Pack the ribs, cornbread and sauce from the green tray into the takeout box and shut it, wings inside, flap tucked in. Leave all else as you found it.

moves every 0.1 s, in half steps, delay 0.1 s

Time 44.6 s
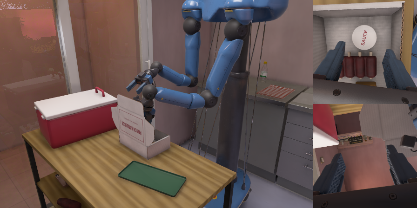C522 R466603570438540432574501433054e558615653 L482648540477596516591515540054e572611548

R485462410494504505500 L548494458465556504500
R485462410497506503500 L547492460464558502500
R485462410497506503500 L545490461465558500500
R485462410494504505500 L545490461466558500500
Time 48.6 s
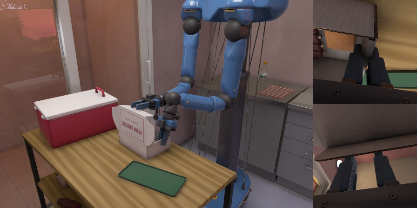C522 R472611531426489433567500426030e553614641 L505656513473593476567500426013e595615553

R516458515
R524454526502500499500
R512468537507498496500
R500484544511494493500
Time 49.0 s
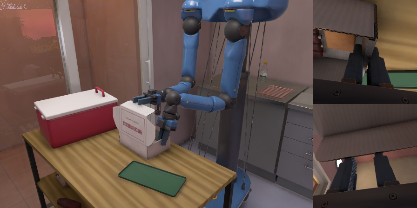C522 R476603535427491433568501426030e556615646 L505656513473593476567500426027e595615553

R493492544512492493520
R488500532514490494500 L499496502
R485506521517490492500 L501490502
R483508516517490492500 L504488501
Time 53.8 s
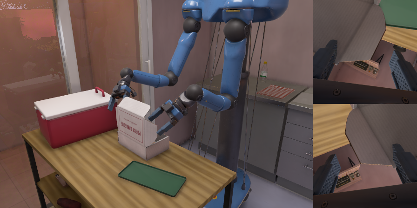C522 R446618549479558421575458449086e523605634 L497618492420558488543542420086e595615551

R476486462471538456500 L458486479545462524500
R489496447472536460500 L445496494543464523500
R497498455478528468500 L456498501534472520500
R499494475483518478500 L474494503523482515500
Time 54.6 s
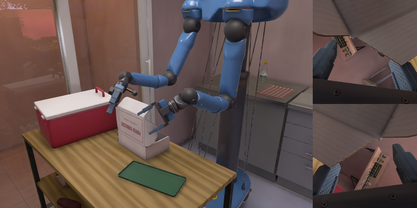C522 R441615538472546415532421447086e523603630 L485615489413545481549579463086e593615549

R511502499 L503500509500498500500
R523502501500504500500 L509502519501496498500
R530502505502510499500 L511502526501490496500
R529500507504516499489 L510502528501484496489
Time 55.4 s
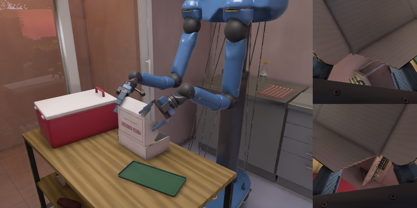C522 R450617538460551424520424438076e533608632 L487616497421552468560575474079e598615554

R521502492515516490500 L496502520509484484500
R514500494515510490500 L494500513509492484500
R507500496511504493500 L495500509507496490500
hold
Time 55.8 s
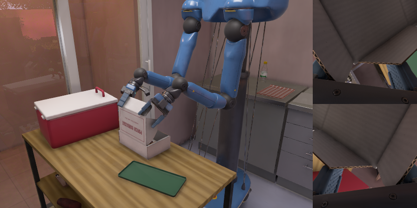C522 R454617537455562436509431428076e533607628 L487617501431562463571569484075e593615552

hold
hold
R507498498506500493493 L498498506504500493493
R509500498514502489500 L499500510508500486500
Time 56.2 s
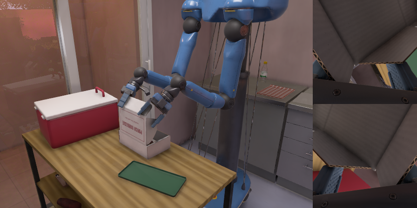C522 R454617537456564437508432427076e533606627 L487617501433564463572568485075e591615551

R515502500514502488500 L499500516510500486500
R522504502512500489500 L504502522510498488500
R531504509 L512502529
R535506515498500499500 L519504533501500502500
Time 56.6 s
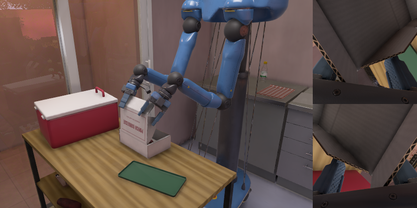C522 R457618538460572444502439421069e533606626 L488618504440572465579561490069e589615551

R537510522493500502500 L523508534498502508500
R536514525490498505500 L526512531495502509500
R532518524485498508500 L527516529493500517500
R529524523480498511497 L528522525489500522500
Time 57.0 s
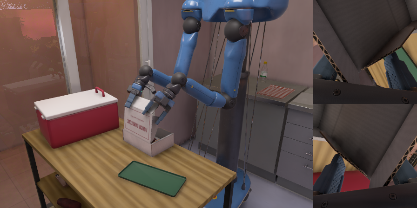C522 R464620543457567440505435424069e541611634 L493620511436567463575565488068e602615555

R527532523479500515509 L527528523489502524500
R525538522479500515500 L525534520489502524500
R519544520479498515500 L522540517487500523500
R513548520481500515490 L522544511487500521500
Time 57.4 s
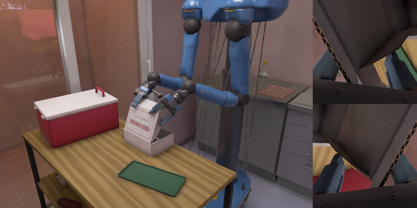C522 R470623548451551429512424436069e551614645 L499623516425552458563576482069e617613559

R506550521481500513500 L522546504487500521500
R502546521481500513497 L520544502487500521500
R500540521484500512500 L518536501490500518500
R499532518489500509500 L516528501494500513500
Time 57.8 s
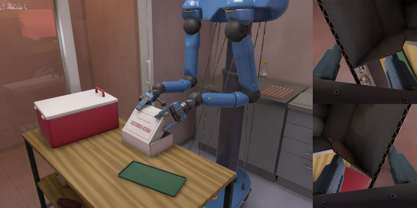C522 R474631553446530421523416451066e562615657 L505632518417531453547584472068e632609561

R495522511494502505507 L508516502496500507500
R493512504500502500500
hold
hold
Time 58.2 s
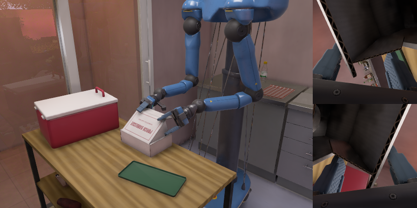C522 R473634555445525421526415455068e563615658 L506634518416526453543585470068e633608561

R500500500500500500500
hold
hold
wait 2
R491494508
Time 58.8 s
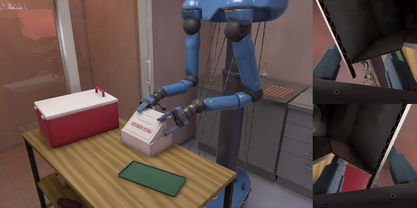C522 R473634555445525421526415455068e563615658 L506634518416526453543585470068e633608561

R481484515500500500490
R472466510506500495460
R466452496514502489460
R465454471529504479460
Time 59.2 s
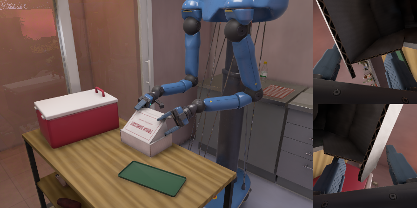C522 R469629557446529421524415452052e560615655 L506634518416526453543585470068e633608561

R471466450543508469460
R496494443547510460469
R526524441547510455500
R551538440547508454500
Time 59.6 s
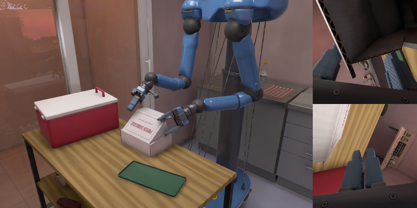C522 R465624548451559436504428431002e546613641 L506634518416526453543585470068e633608561

R565536442543506454500
R556532458533506466500
R538530476523504478500 L502498499
R521524492 L513492491
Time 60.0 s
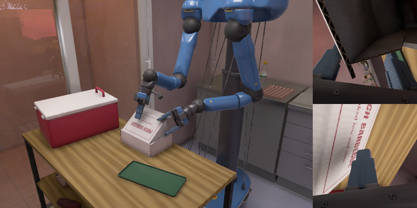C522 R477632535473589463480457412000e536604619 L506634518416526453543585470068e633608561

R510516503 L529484488
R507510506 L551474496497496503500
L568464510496494505460
L566464530499494504460
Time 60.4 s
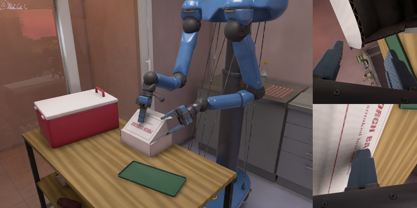C522 R479635535475590465479460411000e537605619 L515630517416524451543585470068e643604565

L555466546499494504460
L539470545496496505500
L525478535496496505460
L513490519499498502460
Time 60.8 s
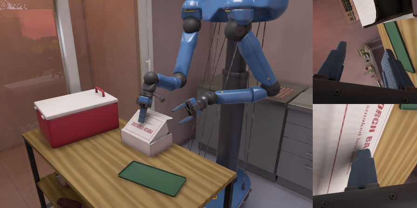C522 R480635535475590465479460411000e537605620 L525624525417522448542586470051e652598552

L502496507500498500463
hold
hold
hold
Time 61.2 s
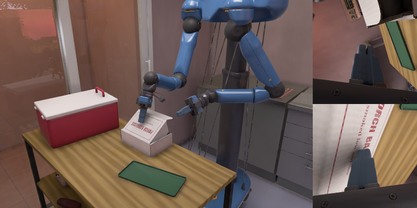C522 R480635535475590465479460411000e537605620 L527622528418521446541586471000e652598545

hold
L490500512500498500500
L476498526499496502500
L456498543499492502500
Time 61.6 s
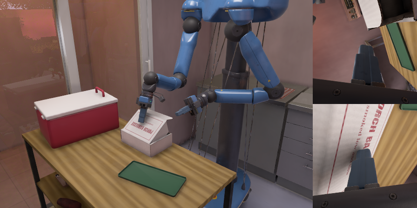C522 R480635535475590465479460411000e537605620 L524622531419520445541586471000e648600541

L442498560499490502500
L436500567497488503500
L440504561494488507500
R500502500 L449510554493490508500
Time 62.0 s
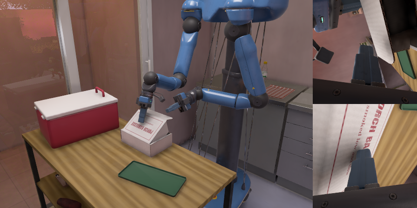C522 R480635535475590465479460411000e537605620 L511623544423516438541587472000e625610540

L457518546493492508500
L468526530493494508500
L477534514494498507500
L482536499497500503500
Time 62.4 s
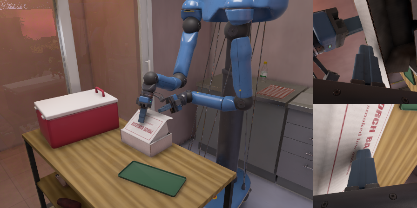C522 R480635535475590465479460411000e537605620 L503628551426508434537588469000e613614545

R500502500 L484534489499500502500
L482532482
R500504500 L479528479
R501506502 L478526477
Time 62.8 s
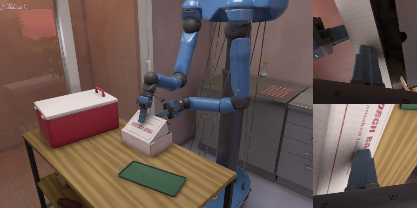C522 R480636535475590465479460411000e537605620 L500635548426507434536588469000e611614548

R503510503 L479524479
R505514506 L488522486
R505516506 L495518494
R505516506 L499516498
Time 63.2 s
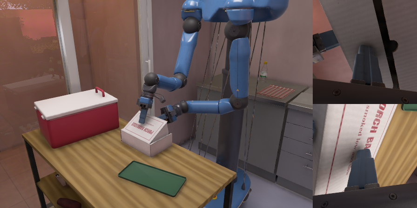C522 R480637536475590465479459411000e538605621 L497640545425507434536588469000e610615549

R505518506 L500514500
R505518506 L500514500
R505518506 L500512500
L498506499
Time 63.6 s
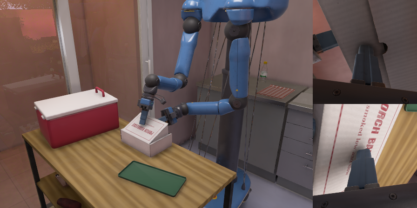C522 R481639537475590464479459411000e539606622 L498643546426507434536588469000e609615550

hold
hold
R503514503 L498498499
R503520503 L501498502
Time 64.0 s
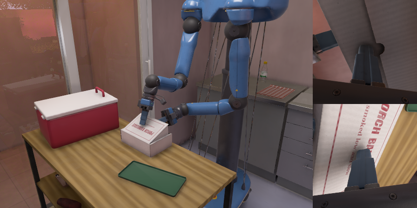C522 R481640537474590464479459411000e539606622 L498644546426507433536588469000e609615550

R505526506 L507496506
R505528506 L512492508
R503526503 L525490507
R501520502 L538486505500500500540
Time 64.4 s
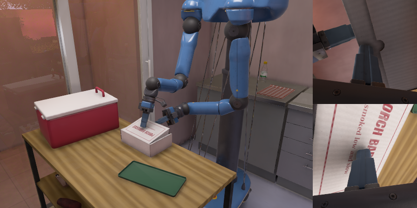C522 R482644538475590465479460411000e539607623 L500643548426507434536588469000e610615549

R500518500 L546482499500500500540
R500518500 L546478493498500499540
R500518500 L540480491498500499540
R500516500 L531486493499500502540
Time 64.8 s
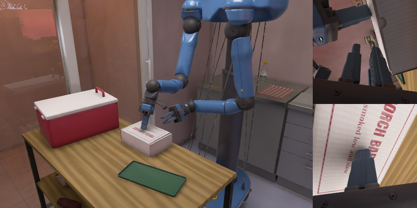C522 R482648538475590465479460411000e540607624 L511638547425507434536588469032e618612542

R498510499 L518492497499500502540
L504496499500500500540
L498500499500500500533
hold
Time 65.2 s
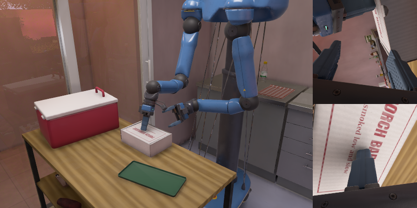C522 R482648538475590465479460411000e540607624 L514637547425507434536588469082e619612540

hold
R499496502 L504498495
R498480506500500500540 L512492489
R495454517500500500540 L525484480
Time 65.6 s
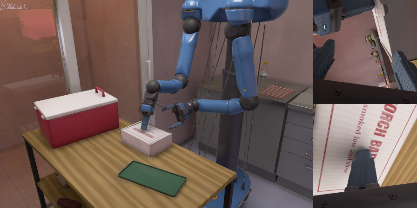C522 R482647538475591465479460411000e540608624 L515636545425507434536588469094e621611539

R491426531500500500540 L540476470
R487418544500500500540 L548472464
R487422552500500500540 L551470463
R487438550500500500540 L541476466
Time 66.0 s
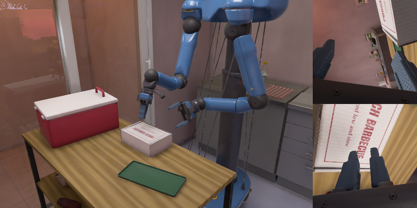C522 R480630547475590465479460411035e539608627 L524631538425507434536588469094e631606532

R489458538502500501540 L528484477
R491478522502500499540 L514492489
R496492507500500500530
R498498499500500500500 L501500498
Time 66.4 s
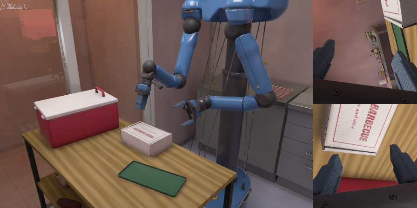C522 R478624553475591465479460411092e538608628 L528628535425507434536588469094e635604529

hold
hold
hold
hold
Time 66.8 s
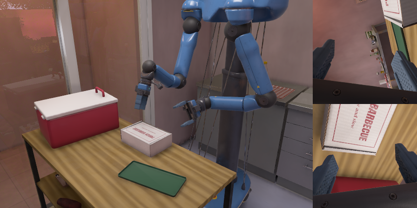C522 R478624553476591466479460411094e537608627 L528628535425507434535588469094e635604529

hold
hold
hold
hold
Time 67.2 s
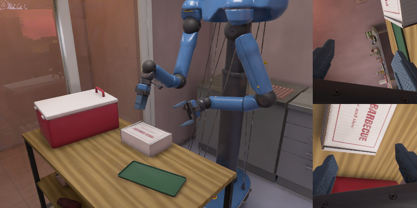C522 R478624553476591466479460411094e537608627 L528629535425507434535588469094e635604529

hold
hold
hold
hold
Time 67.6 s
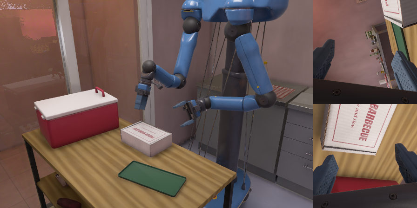C522 R478624553476591466479460411094e537608627 L528629535425507434535588469094e635604529

done
